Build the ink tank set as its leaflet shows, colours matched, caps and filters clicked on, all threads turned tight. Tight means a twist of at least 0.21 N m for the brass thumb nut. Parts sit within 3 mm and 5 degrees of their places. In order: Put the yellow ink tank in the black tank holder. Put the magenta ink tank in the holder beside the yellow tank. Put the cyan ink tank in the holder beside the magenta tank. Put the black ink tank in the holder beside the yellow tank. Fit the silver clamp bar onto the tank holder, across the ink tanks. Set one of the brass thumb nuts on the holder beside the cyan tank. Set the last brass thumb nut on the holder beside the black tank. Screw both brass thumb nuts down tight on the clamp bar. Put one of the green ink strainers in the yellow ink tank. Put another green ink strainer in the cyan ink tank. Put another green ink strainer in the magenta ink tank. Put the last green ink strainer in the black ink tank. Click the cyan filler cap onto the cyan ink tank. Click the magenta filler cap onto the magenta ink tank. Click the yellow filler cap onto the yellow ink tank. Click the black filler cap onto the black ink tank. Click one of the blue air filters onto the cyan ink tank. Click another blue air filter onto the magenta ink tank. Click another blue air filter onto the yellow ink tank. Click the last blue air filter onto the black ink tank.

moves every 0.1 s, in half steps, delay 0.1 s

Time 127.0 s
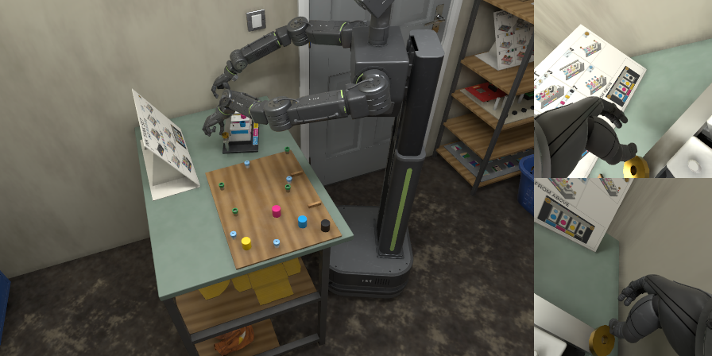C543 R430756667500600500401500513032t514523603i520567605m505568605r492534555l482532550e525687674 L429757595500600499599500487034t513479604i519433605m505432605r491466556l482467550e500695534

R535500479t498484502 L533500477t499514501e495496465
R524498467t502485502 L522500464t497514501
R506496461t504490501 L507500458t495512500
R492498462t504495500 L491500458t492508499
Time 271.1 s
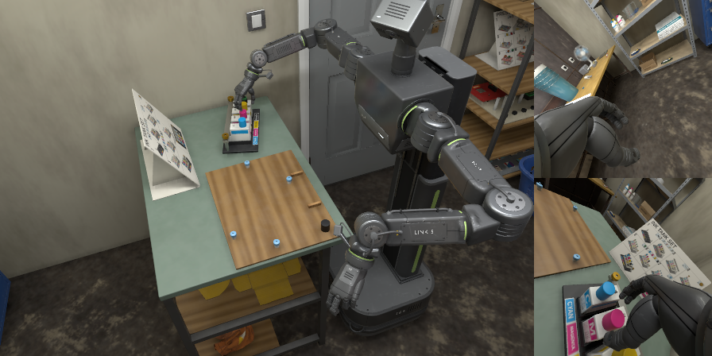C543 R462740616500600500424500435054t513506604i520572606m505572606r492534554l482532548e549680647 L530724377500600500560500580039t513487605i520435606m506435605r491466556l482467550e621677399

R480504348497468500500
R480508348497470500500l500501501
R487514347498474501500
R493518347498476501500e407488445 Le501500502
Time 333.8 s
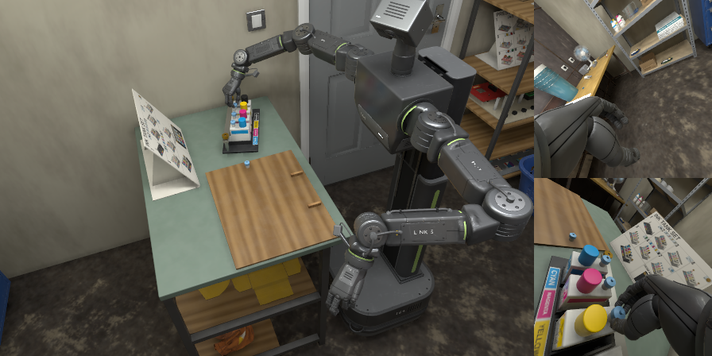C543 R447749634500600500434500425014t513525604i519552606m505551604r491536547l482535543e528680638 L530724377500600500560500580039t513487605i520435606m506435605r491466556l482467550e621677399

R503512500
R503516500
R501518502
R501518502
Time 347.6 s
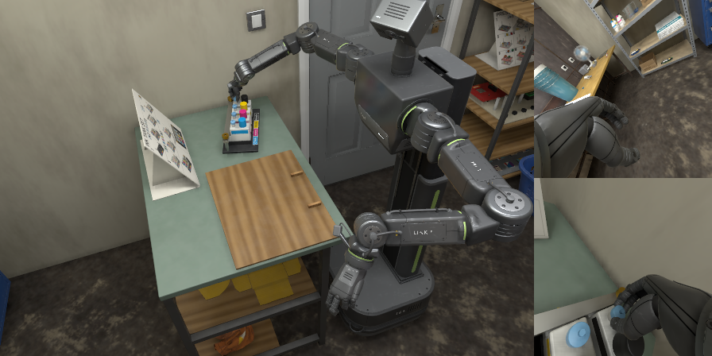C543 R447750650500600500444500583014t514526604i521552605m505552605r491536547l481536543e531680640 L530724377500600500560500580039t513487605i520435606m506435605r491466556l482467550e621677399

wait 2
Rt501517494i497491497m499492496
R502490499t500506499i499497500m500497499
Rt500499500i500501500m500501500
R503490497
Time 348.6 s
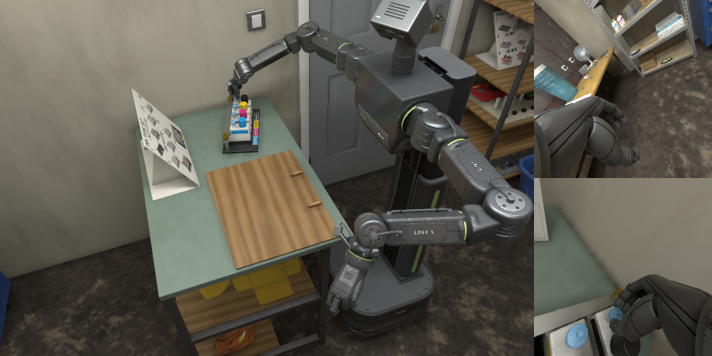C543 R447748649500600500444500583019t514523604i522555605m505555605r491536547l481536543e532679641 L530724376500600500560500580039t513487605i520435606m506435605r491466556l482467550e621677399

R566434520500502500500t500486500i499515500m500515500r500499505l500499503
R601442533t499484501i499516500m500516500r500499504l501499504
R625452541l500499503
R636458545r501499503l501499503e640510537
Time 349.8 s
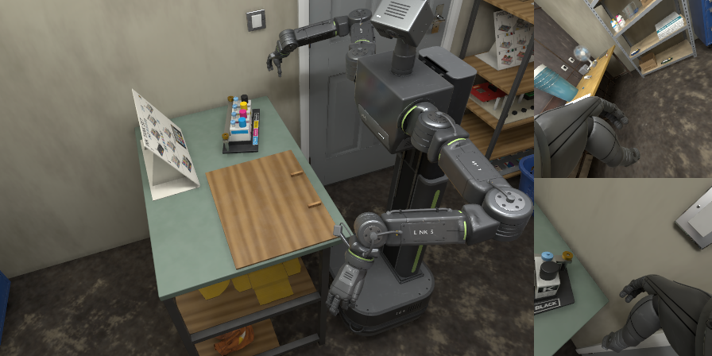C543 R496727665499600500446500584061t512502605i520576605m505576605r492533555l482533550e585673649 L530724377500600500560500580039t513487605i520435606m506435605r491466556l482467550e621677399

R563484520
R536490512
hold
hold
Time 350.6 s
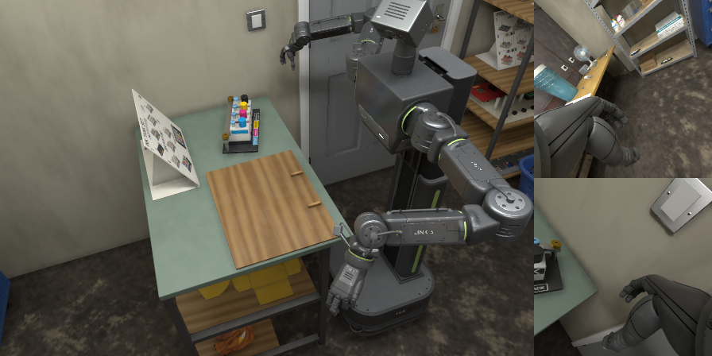C543 R509723669500600499446500584061t512502605i520576605m505576605r492533555l482533550e597671645 L530724377500600500560500580039t513487605i520435606m506435605r491466556l482467550e621677399

hold
hold
hold
hold
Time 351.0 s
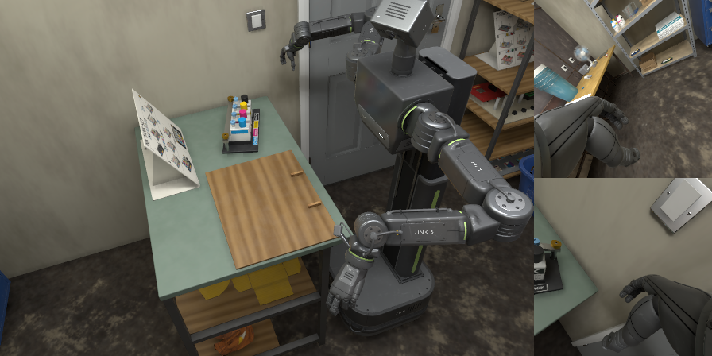C543 R509723669500600499446500584061t512502605i520576605m505576605r492533555l482533550e597671645 L530724377500600500560500580039t513487605i520435606m506435605r491466556l482467550e621677399

done
